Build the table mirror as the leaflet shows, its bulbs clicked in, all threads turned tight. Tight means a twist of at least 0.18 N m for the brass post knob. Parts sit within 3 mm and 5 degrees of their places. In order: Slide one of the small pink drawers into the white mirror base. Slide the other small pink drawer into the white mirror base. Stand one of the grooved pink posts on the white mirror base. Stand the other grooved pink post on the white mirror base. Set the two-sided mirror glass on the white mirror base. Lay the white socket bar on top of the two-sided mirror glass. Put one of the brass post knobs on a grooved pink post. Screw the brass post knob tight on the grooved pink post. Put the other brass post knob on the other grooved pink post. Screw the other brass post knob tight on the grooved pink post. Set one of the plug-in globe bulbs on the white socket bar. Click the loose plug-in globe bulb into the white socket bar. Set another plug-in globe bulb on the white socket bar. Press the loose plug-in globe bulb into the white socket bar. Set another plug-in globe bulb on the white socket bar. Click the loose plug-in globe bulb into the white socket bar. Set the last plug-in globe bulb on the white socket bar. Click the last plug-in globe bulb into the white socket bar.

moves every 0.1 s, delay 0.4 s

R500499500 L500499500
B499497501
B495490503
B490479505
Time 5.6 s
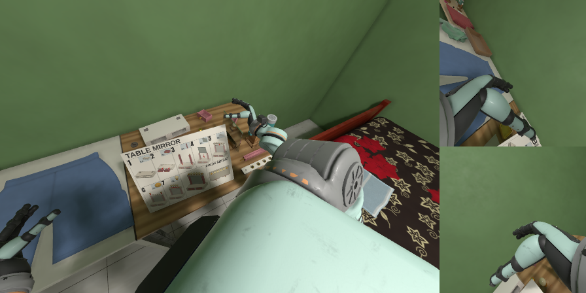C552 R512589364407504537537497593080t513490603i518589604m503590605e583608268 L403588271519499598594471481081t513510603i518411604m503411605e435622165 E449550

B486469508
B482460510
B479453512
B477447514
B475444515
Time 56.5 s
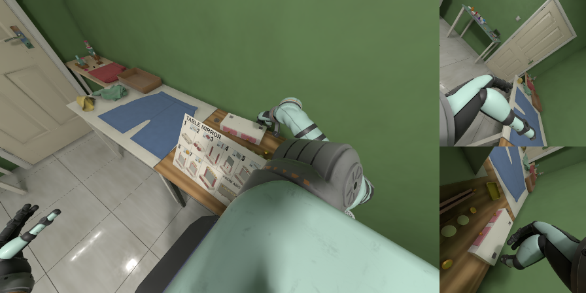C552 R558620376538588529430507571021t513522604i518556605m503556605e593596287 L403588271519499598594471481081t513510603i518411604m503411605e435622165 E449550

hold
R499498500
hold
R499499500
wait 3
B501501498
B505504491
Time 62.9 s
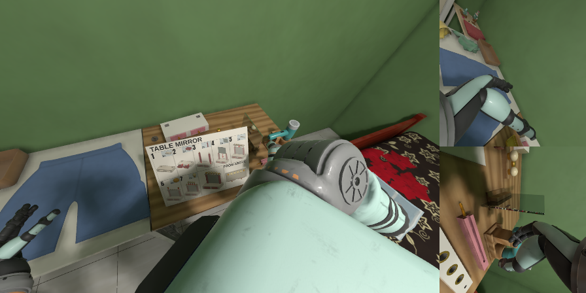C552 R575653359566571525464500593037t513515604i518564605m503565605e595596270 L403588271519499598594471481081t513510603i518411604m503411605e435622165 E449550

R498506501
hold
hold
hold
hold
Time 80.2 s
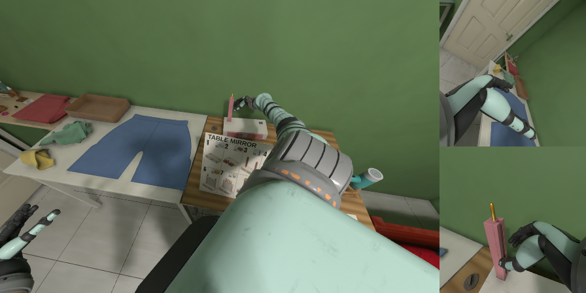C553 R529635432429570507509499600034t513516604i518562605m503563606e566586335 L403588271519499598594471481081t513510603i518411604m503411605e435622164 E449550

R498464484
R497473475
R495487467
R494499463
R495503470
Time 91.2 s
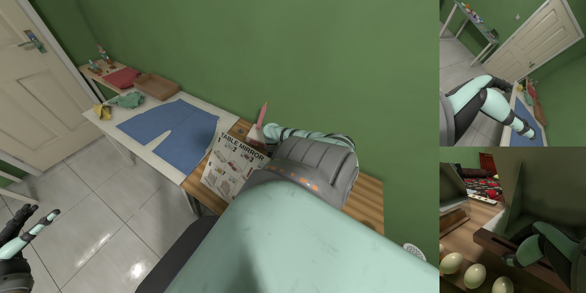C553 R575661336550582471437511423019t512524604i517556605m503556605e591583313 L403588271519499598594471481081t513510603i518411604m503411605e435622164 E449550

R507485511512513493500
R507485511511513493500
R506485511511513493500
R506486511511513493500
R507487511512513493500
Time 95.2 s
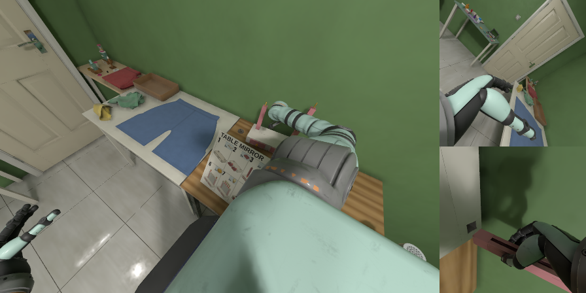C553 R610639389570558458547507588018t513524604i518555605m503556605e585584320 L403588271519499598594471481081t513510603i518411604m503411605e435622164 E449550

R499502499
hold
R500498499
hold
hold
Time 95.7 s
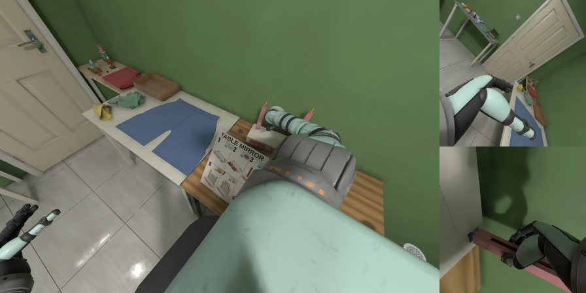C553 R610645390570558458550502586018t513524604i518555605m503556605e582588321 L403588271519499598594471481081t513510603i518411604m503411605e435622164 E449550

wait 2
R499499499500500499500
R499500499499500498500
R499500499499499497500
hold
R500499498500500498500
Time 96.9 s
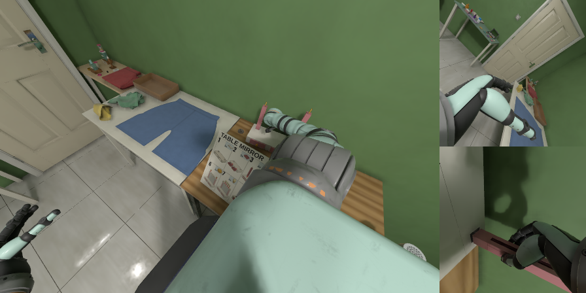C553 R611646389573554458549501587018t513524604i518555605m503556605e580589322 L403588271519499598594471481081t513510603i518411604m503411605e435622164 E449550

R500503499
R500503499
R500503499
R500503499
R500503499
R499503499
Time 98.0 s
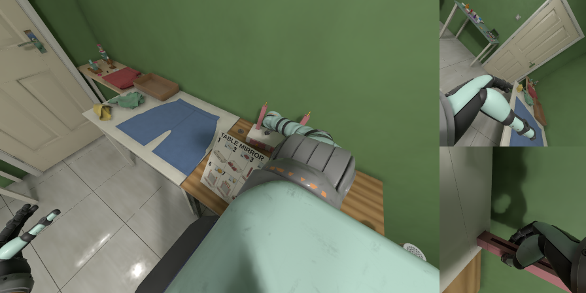C553 R611650390573554459549501587018t513524604i518555605m503556605e578591322 L403588271519499598594471481081t513510603i518411604m503411605e435622164 E449550

R500503499t500518494m501494498
R500503499
R500503499
R499503499
R499503499
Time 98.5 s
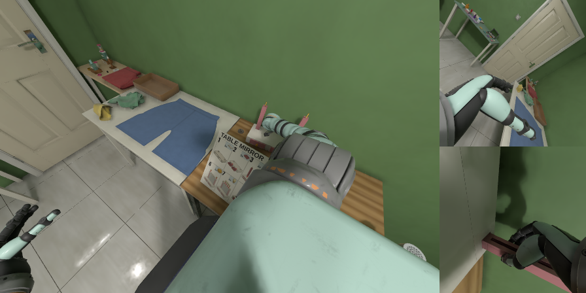C553 R611653390573554459549501587018t513524604i518555605m503556605e577592322 L403588271519499598594471481081t513510603i518411604m503411605e435622164 E449550

R500502499
hold
hold
hold
E498500
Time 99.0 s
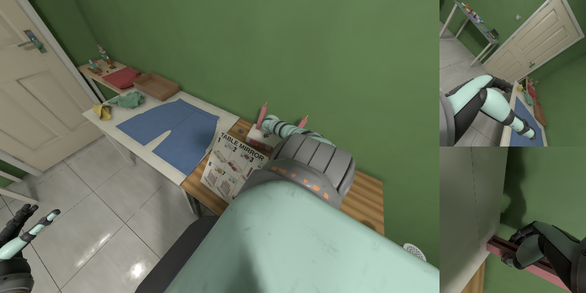C553 R611656390573554459549501587018t512524604i518555605m504556605e575593323 L403588271519499598594471481081t513510603i518411604m503411605e435622164 E449550

E481496
Rt502518494 E453490
E423485
E406481
E410482
E434487
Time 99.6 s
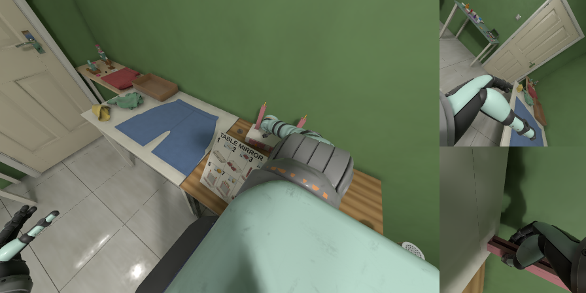C552 R604656394575554462545500589018t512524604i518555605m504556605e571593327 L401589267515499599594471485081t513510603i518411604m503411605e438623162 E446550

hold
hold
hold
hold
hold
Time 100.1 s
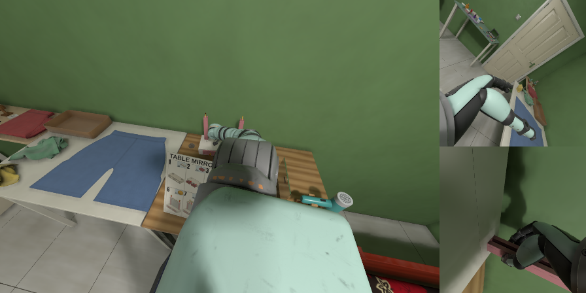C546 R530658423584554495506501600018t512524604i518555605m504556605e526596348 L394591226475499597593471524081t513510603i518411604m503411605e469625144 E423545

hold
Rt503517494i499488496
Rt501508498i499494499m500497499
Rt499500500i501500500m500501500
Rt500499500i501501500
Rm500501500
R494495499
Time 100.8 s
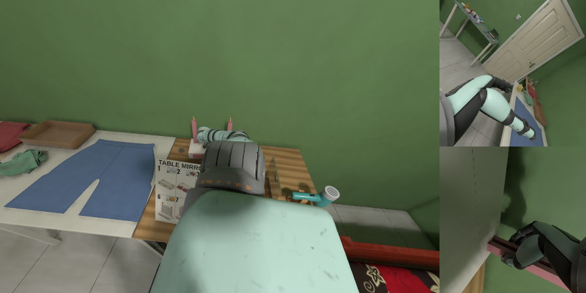C546 R519658424584554499501501600019t512524604i517555605m504556605e520596349 L394591220470499595591471529081t513510603i518411604m503411605e474625142 E420545

R485488499
R479480498500499500500
R477472497499498501500i499500500
R483465496498497502500t500499500e513486506
R493460494497495503500e525479506
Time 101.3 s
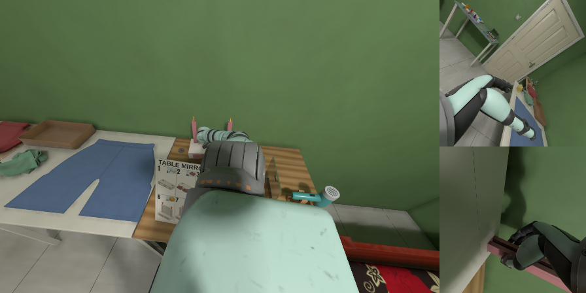C546 R517657424584555499501501600022t512522604i518557605m504557605e519596349 L394591220470499595591471529081t513510603i518411604m503411605e474625142 E420545

R498458493496493504500
R499456493496493505500i500501500
R500456492496493505500t501500500
R501456492496492504500
R504458489495492505500
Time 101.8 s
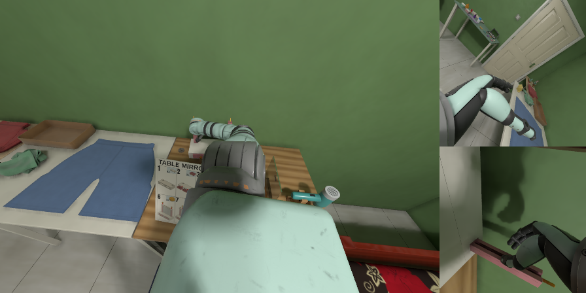C546 R509640422581558503494504600023t512522604i517557605m504557605e529587351 L394591220470499595591471529081t513510603i518411604m503411605e474625142 E420545

R508460485494491506500
R513464480493489507500
R518469476492487507500
R523475473492486508500e539499470
R527481471493487508500e535514463
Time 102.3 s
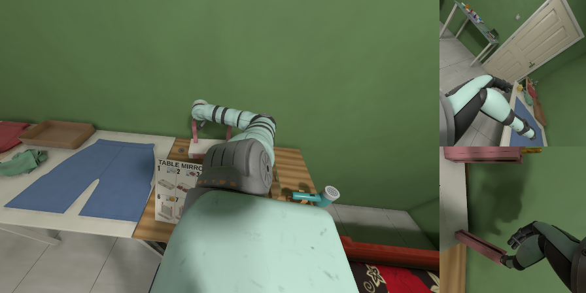C546 R509618418574567510477511597023t513521604i517558605m504557605e545575349 L394591220470499595591471529081t513510603i518411604m503411605e474625142 E420545

R529487470493487508500e528527458
R530493469492487508500e521532456
R531497469492488507500e518526456
R530499469493488507500e513522458
R530501469493488508500e511518458
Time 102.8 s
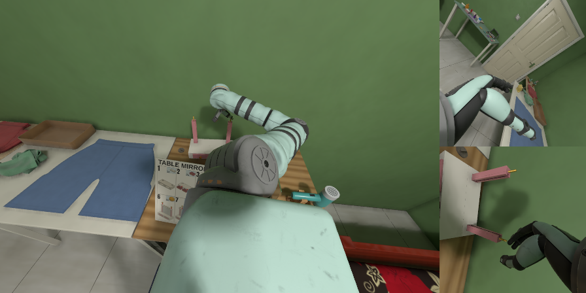C546 R519605404559579518451518585023t513521604i517558605m504557605e564578330 L394591220470499595591471529081t513510603i518411604m503411605e473625142 E420545

R530503469492487508500e511510460
R530505469492487507500e507509463
R529507469493488507500e502512466
R527509470493488508500e502509468
R526512470492488508500e504502470
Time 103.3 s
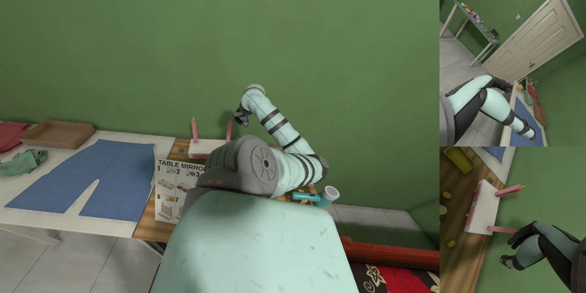C546 R535605387542589519429519568023t513521604i517558605m504557605e571590307 L394591220470499595591471529081t513510603i518411604m503411605e473625142 E420545

R526514470492488507500e504499471
R526516471493489507500e503497474
R524518472493489507500e501499478
R523519472493489507500
R522520473493489507500
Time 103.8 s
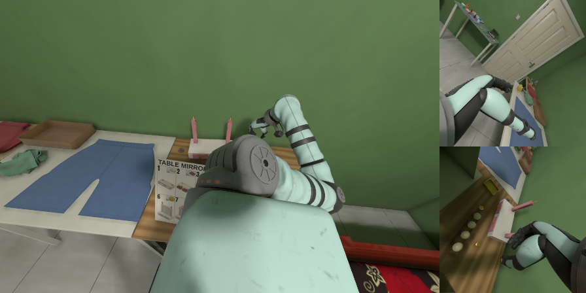C546 R548609372526595516414515548023t513521604i517558605m504557605e572593292 L394591220470499595591471529081t513510603i518411604m503411605e473625142 E420545

R521520473493489506500
R520519475494490506500
R518517478494491505500
R513512483495493503500
R507506490497496502500
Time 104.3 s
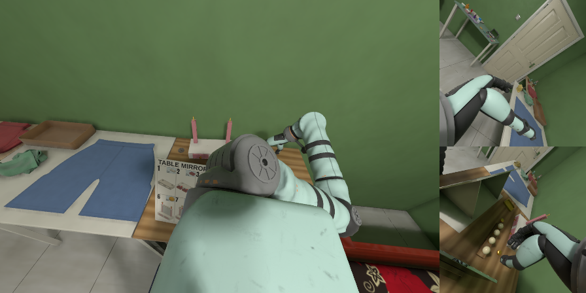C546 R562621354508599507403506524023t513521604i517558605m504557605e572592279 L394591220470499595591471529081t513510603i518411604m503411605e473625143 E420545

R502502496499498501500
R500500499
hold
hold
hold
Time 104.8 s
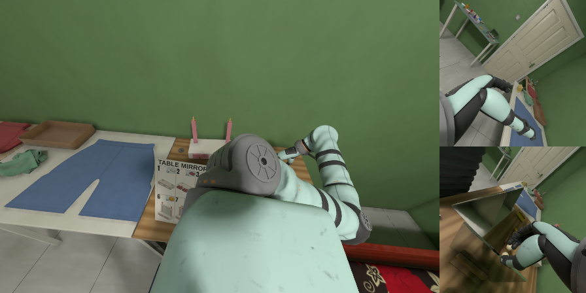C546 R569629345499600500401499511023t513521604i517558605m504557605e573590277 L394591220470499595591471529081t513510603i518411604m503411605e473625143 E420545

hold
R498498500
hold
R498499500
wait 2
R499500500
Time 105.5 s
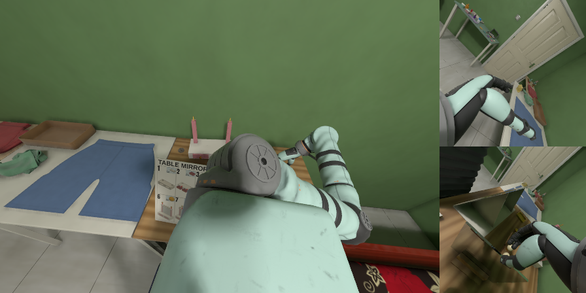C546 R569629345499600500401499511023t513521604i517558605m504557605e573590277 L394591220470499595591471529081t513510603i518411604m503411605e473625143 E420545

R499509500e495509503
R498518500e491515503
R498520500e491514503
R499518500e492512503
R499515500
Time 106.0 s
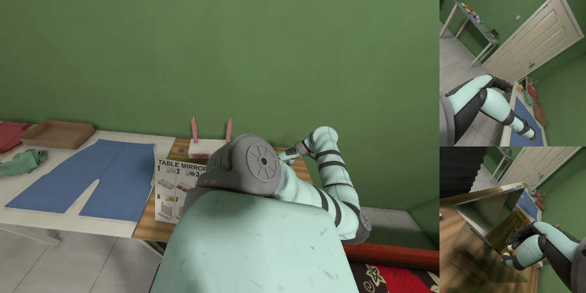C546 R569631345499600500401499511023t513521604i517558605m504557605e572592277 L394591220470499595591471529081t513510603i518411604m503411605e473625143 E420545

R499511500
R499505499
R499501499
hold
R499498500
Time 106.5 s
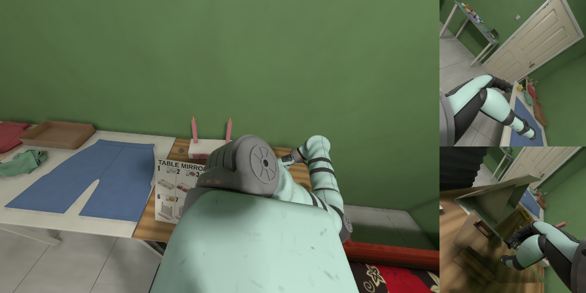C546 R569641345499600500401499511023t513521604i517558605m504557605e568598278 L394591220470499595591471529081t513510603i518411604m503411605e473625142 E420545

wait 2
Rt500504500i500496500m500496500
hold
Rt500504500i500496500m500496500
Rt500503500i500496500m500496500
Rt500503500i500496500m500496500
Rt500503500i500496500m500496500
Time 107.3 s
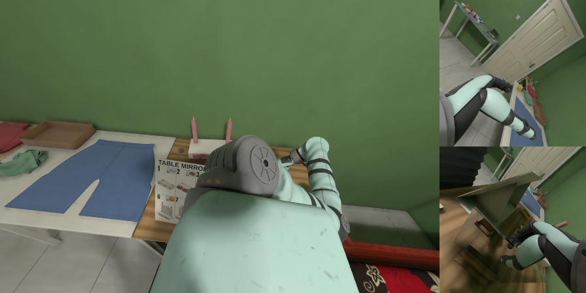C546 R569642345499600500401499511020t513523604i517556605m504555605e568598278 L394591220470499595591471529081t513510603i518411604m503411605e473625143 E420545

Rt500504500i500495500m499496500
Ri500495500m499496500
Rt500504500i500495500m500496500
Rt500504500i500495500m500495500
Rt500501500i500495500m500495500
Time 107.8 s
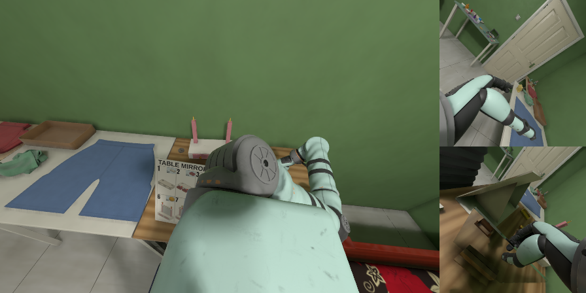C546 R569642345499600500401499511009t513528604i517550605m504549605e568598278 L394591220470499595591471529081t513510603i518411604m503411605e473625143 E420545

Rt501515494i499490495m500496497
Rt504531483i499481488m501491494
Rt507541471i498475482m501488491
Rt506539473
Ri498473483m500486492
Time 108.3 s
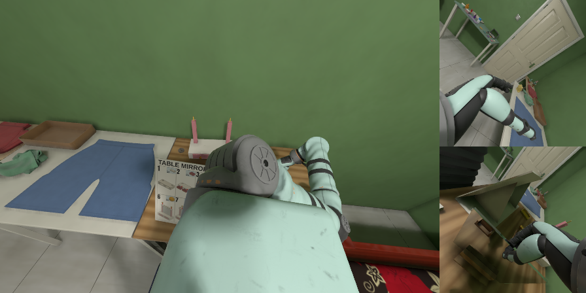C546 R569642345499600500401499511002t513530605i518544606m503544606e568598278 L394591220470499595591471529081t513510603i518411604m503411605e473625143 E420545

Rt506537474
hold
hold
hold
hold
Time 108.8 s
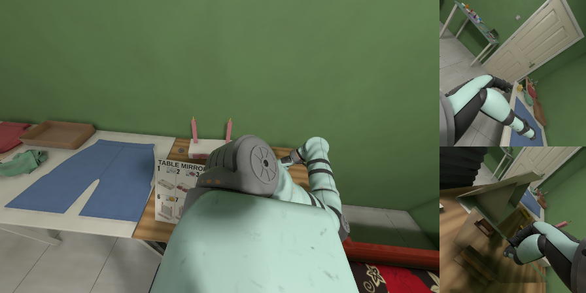C546 R569642345499600500401499511000t514533603i518544605m505545605e568599278 L394591220470499595591471529081t513510603i518411604m503411605e473625142 E420545

R499497499
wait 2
R499487499
R499477499
R499471500
R498467501
R492463506500504500500e510485502
R485462514500508500500e507490506
R477463521500511500500m499485491e503497512
R472463527500514500500e501500517
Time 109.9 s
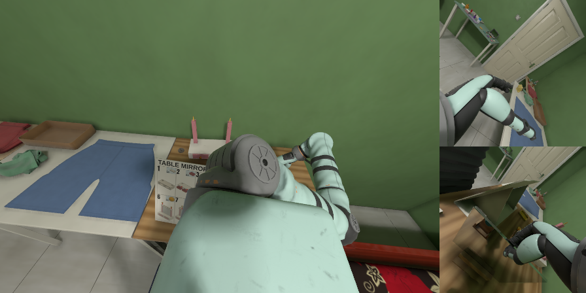C546 R569633345500600500401500511000t514533603i518544605m505545605e572591277 L394591220470499595591471529081t513510603i518411604m503411605e473625142 E420545

R470463529500516501500e499503522
R470464529500517501500e500500524
R471464529500517500500e500498527
R470464529501516500500e498497532
R469465530501516500500e498495532
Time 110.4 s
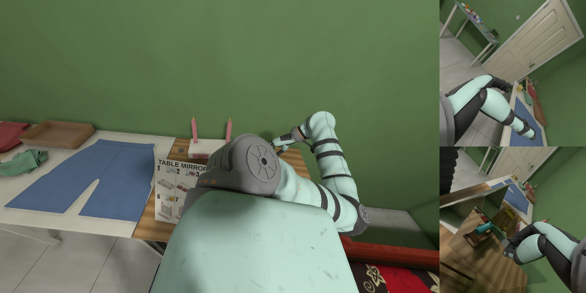C546 R559613356500600500405500530000t514534603i518544605m504545605e574589285 L394591220470499595591471529081t513510603i518411604m503411605e473625142 E420545

R467467531500517500500e495495536
R466471532500518500500e494493537
R466473533501519500500e494488536
R466476533501519500500
R466479532501519500500e487487538
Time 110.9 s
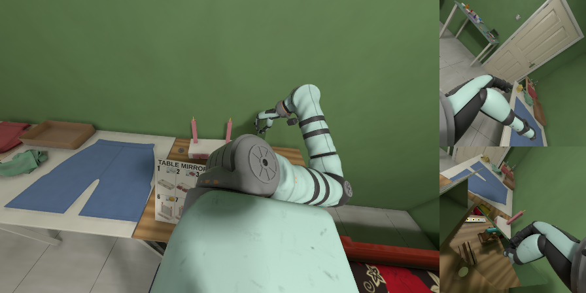C546 R543595373500600500419500559000t514534603i518544605m504545605e573587303 L394591220470499595591471529081t513510603i518411604m503411605e473625142 E420545

R466483532501519500500e481492539
R466485533501519500500e480487538
R466487533501519500500e480484535
R466489533501518500500
R466489533501518499500
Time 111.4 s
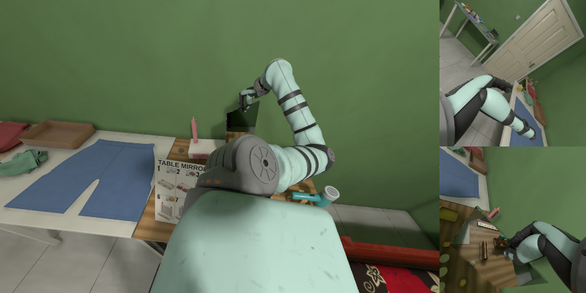C546 R525583392500600500445500583000t514534603i518544605m504545605e568579324 L394591220470499595591471529081t513510603i518411604m503411605e473625142 E420545

R466489533501519499500
R467490532501519500500
R469492530501518500500
R477503523501514500500
R485514515501509500500
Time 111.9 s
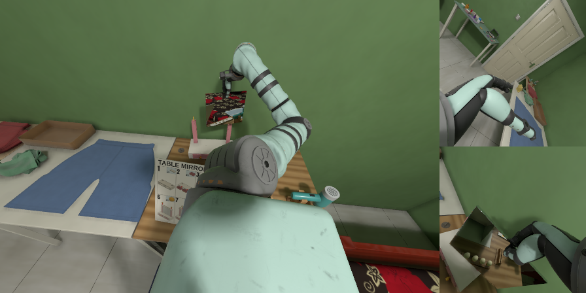C546 R507577411500600500477500597000t514534603i518544605m504545605e555566343 L394591220470499595591471529081t513510603i518411604m503411605e474625142 E420545

R494519507
R500520501
R502515498t506536476i497472482
R501507498
R501502498
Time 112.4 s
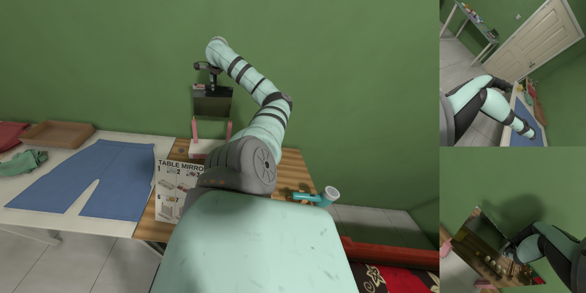C546 R494580425500600501502499600000t514534603i518544605m504545605e545560351 L394591220470499595591471529081t513510603i518411604m503411605e474625142 E420545

hold
hold
hold
hold
hold
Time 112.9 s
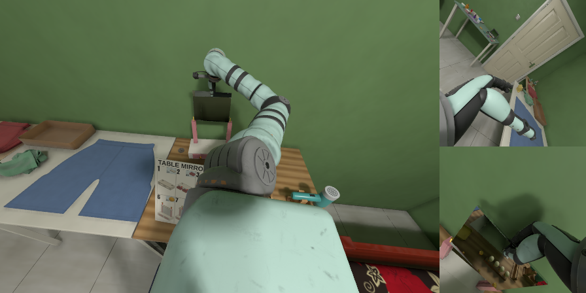C546 R494587425500600501502499600000t514534603i518544605m504544605e546562351 L394591220470499595591471529081t513510603i518411604m503411605e474625142 E420545

hold
R501497498
hold
hold
hold
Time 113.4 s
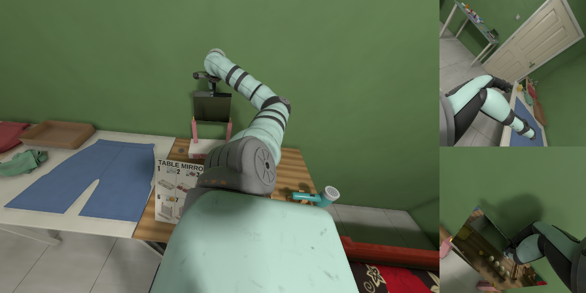C546 R494587425500600501502499600000t514534603i518544605m504544605e546562351 L394591220470499595591471529081t513510603i518411604m503411605e474625142 E420545

R500497498501500500500
hold
R500497498503498500500
R500497497504497500500
R500498497504497500500
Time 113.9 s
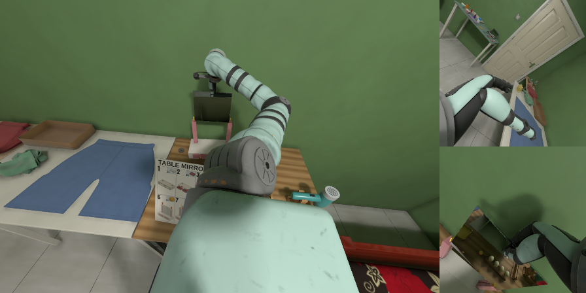C546 R494587425500600501502499600000t514534603i518544605m504544605e546563350 L394591220470499595591471529081t513510603i518411604m503411605e474625142 E420545

R500498497504498500500
R500497497503498500500
hold
hold
Rt504536476
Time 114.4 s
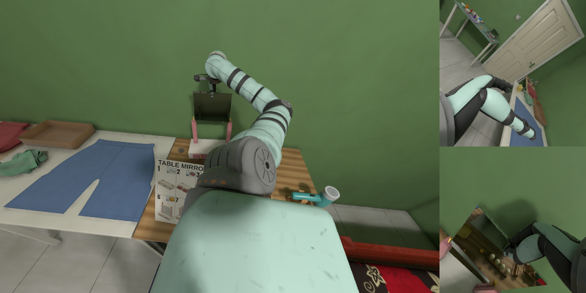C546 R494587424500600507498493600000t514534603i518544605m504544605e548565349 L394591220470499595591471529081t513510603i518411604m503411605e474625142 E420545

R500498499501499500500
hold
R500498498
R499498498500499500500
hold
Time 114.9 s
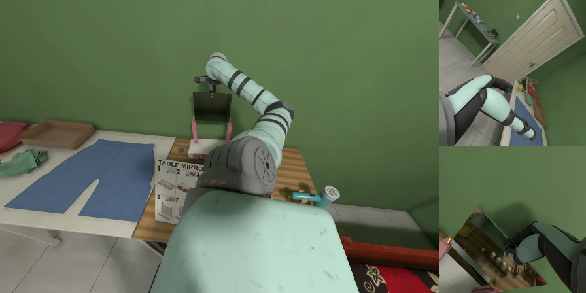C546 R494587424500600509497491600000t514534603i518544605m504544605e548566348 L394591220470499595591471529081t513510603i518411604m503411605e474625142 E420545

R500498498
R500500498
R500501499
R500502499501499500500
R500502498
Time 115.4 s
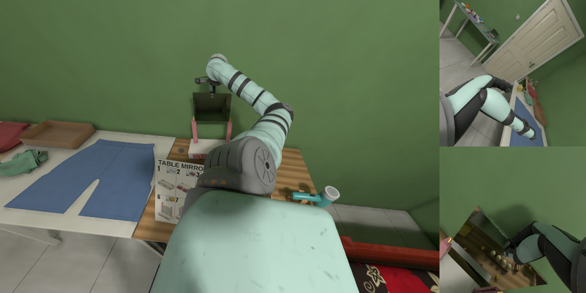C546 R494588424500600510495490599000t514534603i518544605m504544605e549566348 L394591220470499595591471529081t513510603i518411604m503411605e474625142 E420545

R500502498500500500500
R500502498
R500501499m501485490
R499497499
hold
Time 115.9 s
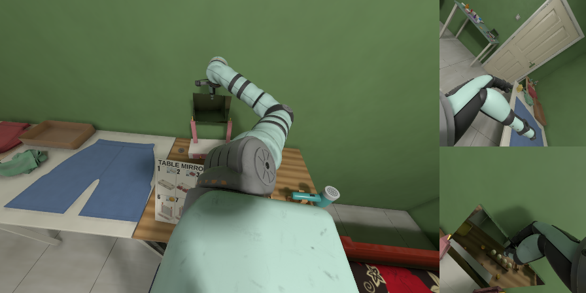C546 R494590424500599511494489599000t514534603i518544605m504544605e549568348 L394591220470499595591471529081t513510603i518411604m503411605e474625142 E420545

hold
hold
hold
hold
R500494499
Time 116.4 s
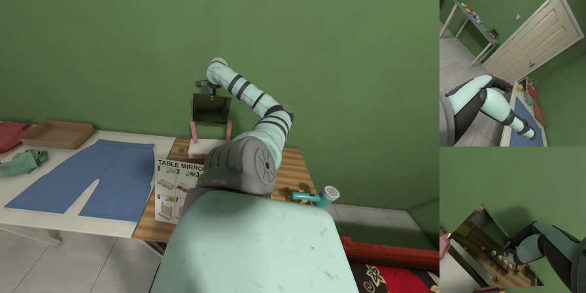C546 R494590424499599510494490599000t514534603i518544605m503544605e549568348 L394591220470499595591471529081t513510603i518411604m503411605e474625142 E420545

R499490499
R499489499
R500489498
hold
hold
hold
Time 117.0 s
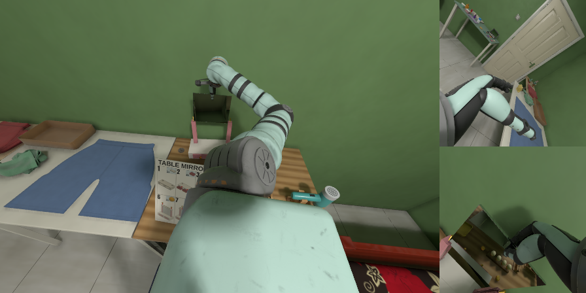C546 R494589424499599510494490599000t514534603i518544605m503544605e549567348 L394591220470499595591471529081t513510603i518411604m503411605e474625142 E420545

hold
hold
R500497498501501500500
hold
R501497498501501501500
